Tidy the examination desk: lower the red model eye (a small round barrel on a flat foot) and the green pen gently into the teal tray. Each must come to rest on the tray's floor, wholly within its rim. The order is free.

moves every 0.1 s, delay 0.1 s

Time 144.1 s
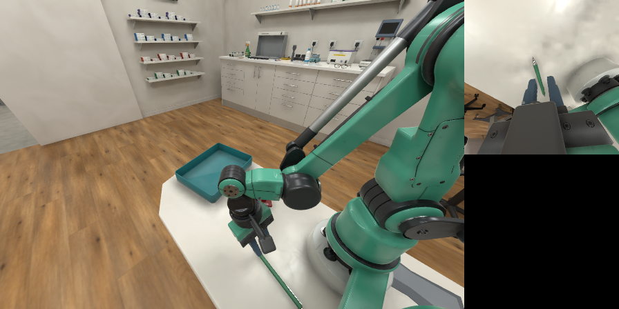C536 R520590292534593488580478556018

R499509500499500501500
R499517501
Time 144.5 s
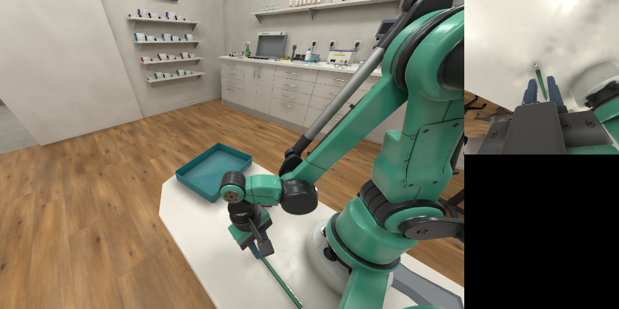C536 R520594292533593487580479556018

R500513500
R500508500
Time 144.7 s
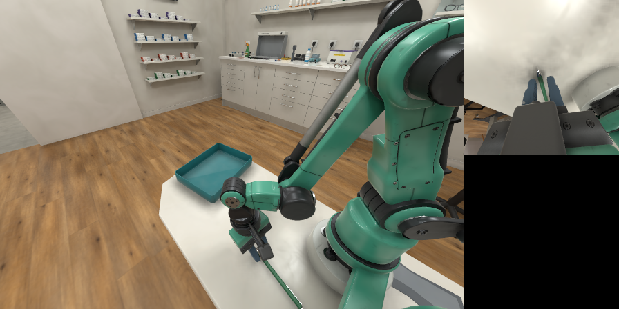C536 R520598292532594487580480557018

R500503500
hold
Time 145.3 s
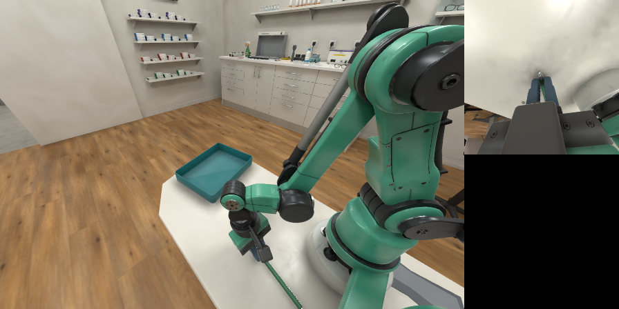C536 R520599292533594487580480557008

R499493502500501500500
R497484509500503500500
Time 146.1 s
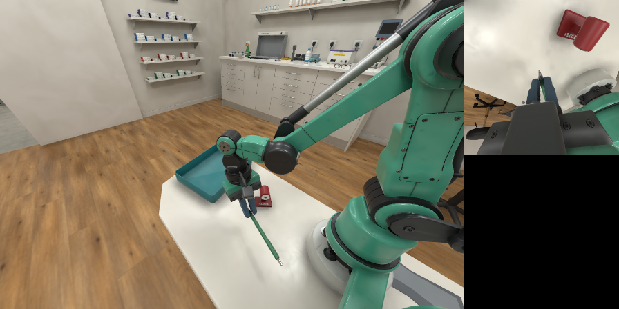C536 R515586310526594480590484542008

R485499552499515504500
R484501552500515504500
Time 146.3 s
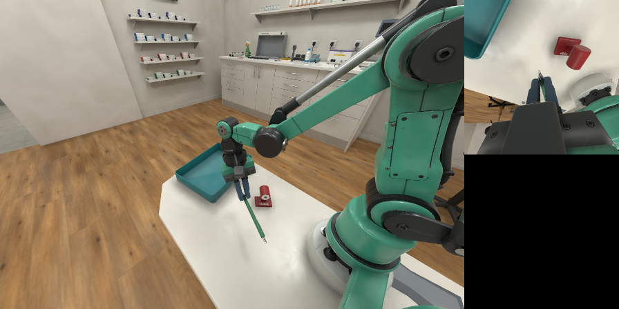C536 R512585320522595476594487532008

R484501551500514504500
R485501552500515504500
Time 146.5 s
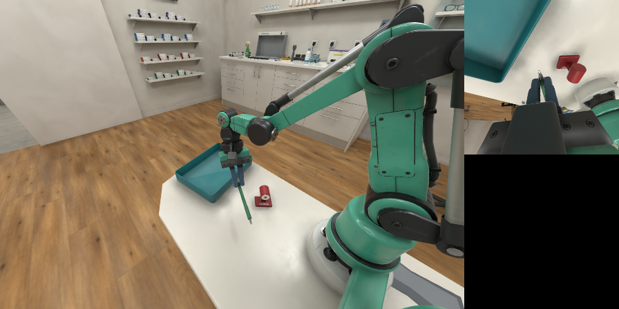C536 R508585334515595473598490519008

R485501553500515504500
R485502552500515503500
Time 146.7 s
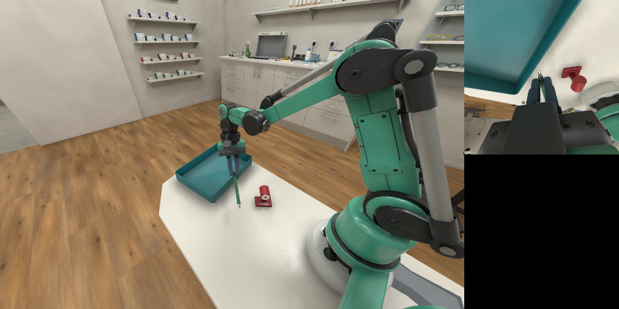C536 R505584342510595471599493511008

R484502552501515503500
R485501548501514504500
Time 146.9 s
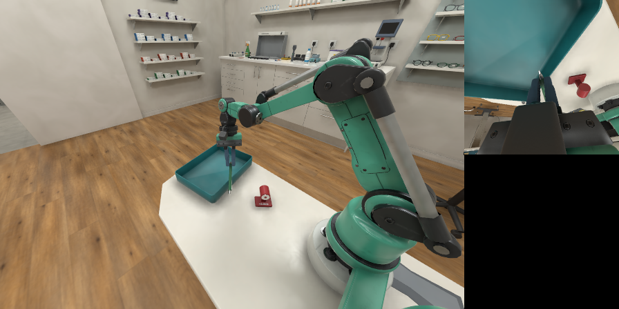C536 R501585356504595470600495497008

R487501543501513504500
R490502532501510502500
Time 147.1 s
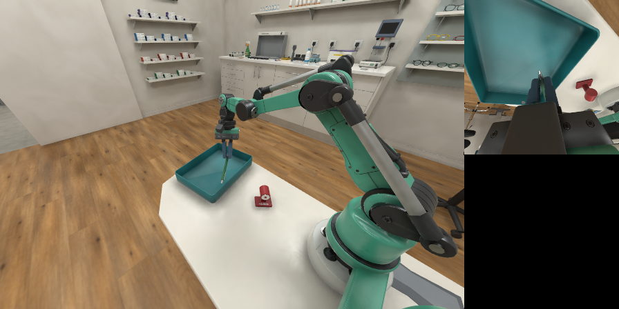C536 R498584366498595470599498487008

R493502520501506501500
R496501510
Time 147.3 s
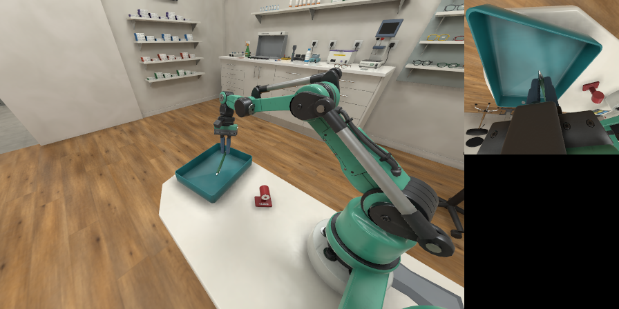C536 R496585372495596471598499481008

hold
hold
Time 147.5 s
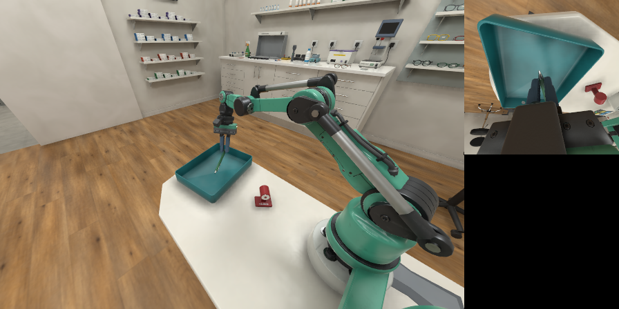C536 R496585374494596471598500480008

R500500500
R500501500
R500509500
R500518500
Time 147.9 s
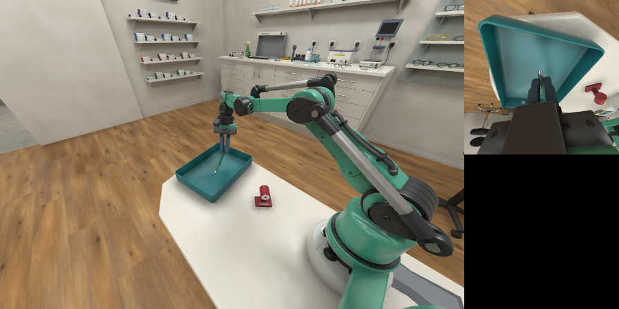C536 R496585374494596472598500480008

R500523500
R500525500
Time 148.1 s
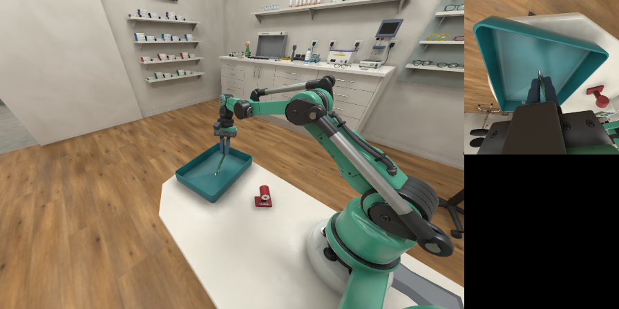C536 R496589374494596472598500480008

R500521500
R500514500
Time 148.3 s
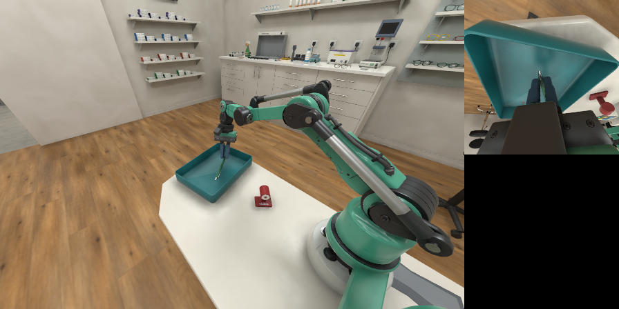C536 R496594374494596472598500480008

R500508500
R500505500
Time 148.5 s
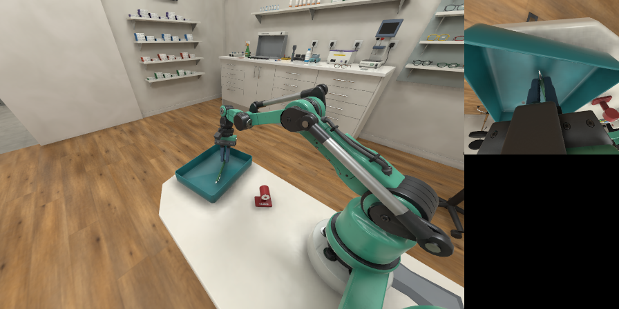C536 R496597374494596472598500480008

hold
hold
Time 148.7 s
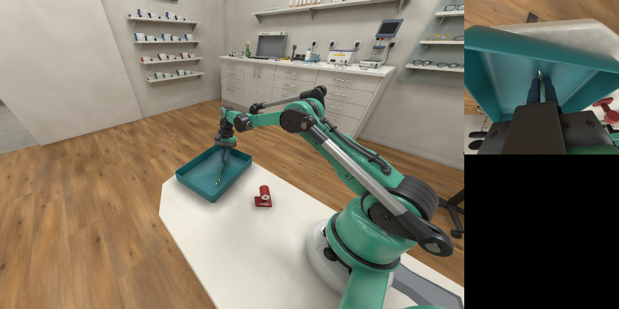C536 R496598374494596472598500480008

R500502500500500500527
hold
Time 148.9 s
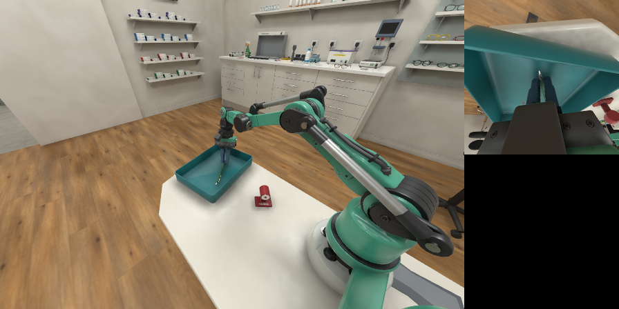C536 R496598374494596471598500480008

hold
hold
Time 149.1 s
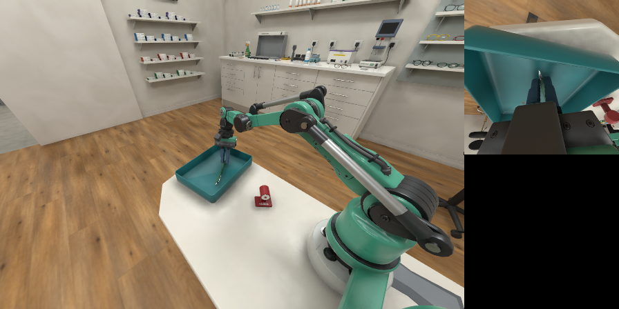C536 R496598374494596471598500480008

hold
hold
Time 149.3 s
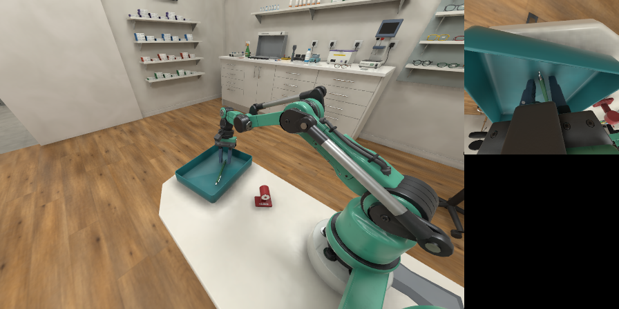C536 R496598374494596472598500480033

R500496500
R500489499
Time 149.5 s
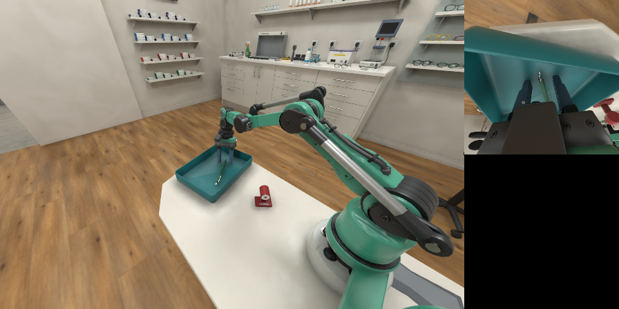C536 R496599374494596472598500480035

R503478495501500500500
R508465489502499500500
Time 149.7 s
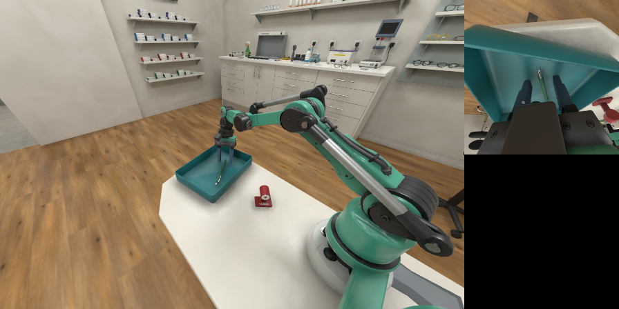C536 R496597373494596472598500480035

R514463479504498499500
R521472469506496499500
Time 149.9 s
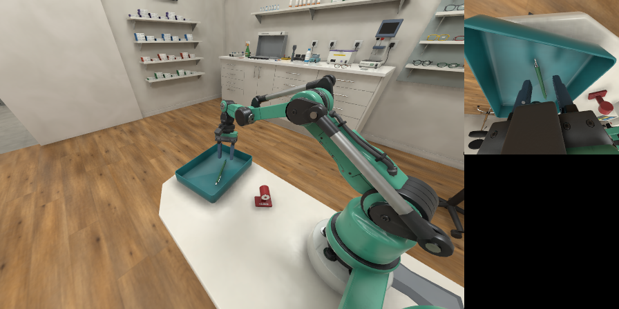C536 R497590371494596473598500480035

R526484462507495499500
R529493459507495499500
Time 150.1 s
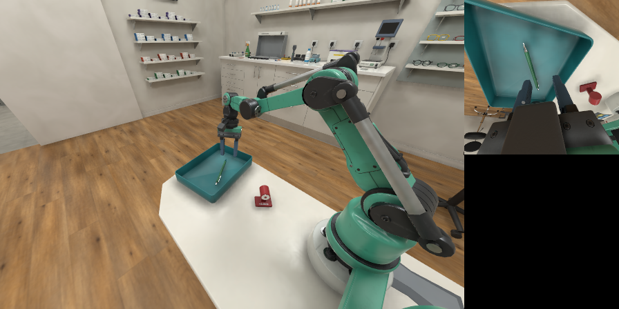C536 R501583365496597477598500483035

R529498458507496498518
R530500457508496498500
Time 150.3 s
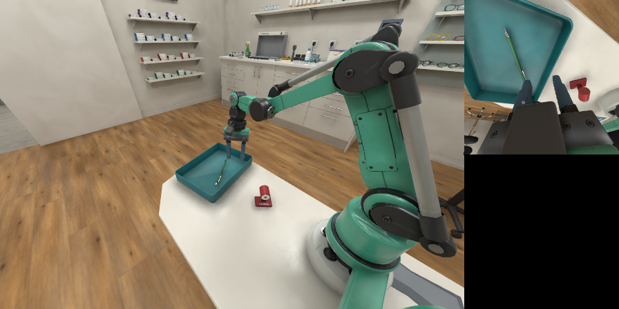C536 R508582357497598482599501486035

R529500458508495499500
R528500459507495499500
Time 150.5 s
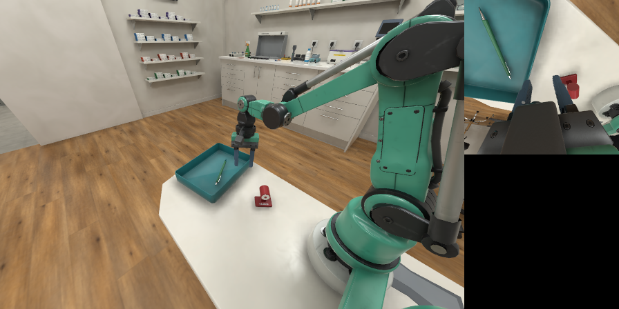C536 R514582348499599488599500489036

R526500462507496499500
R521500469506497499500
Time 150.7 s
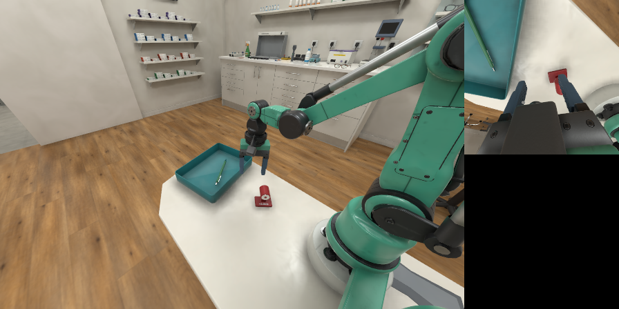C536 R520582339499600494600500493053

R515500478504498500500
R508500488
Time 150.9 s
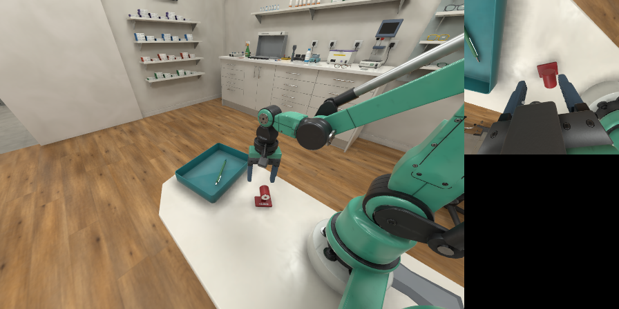C536 R524582334500600498600500494053

R503500495500499500500
hold
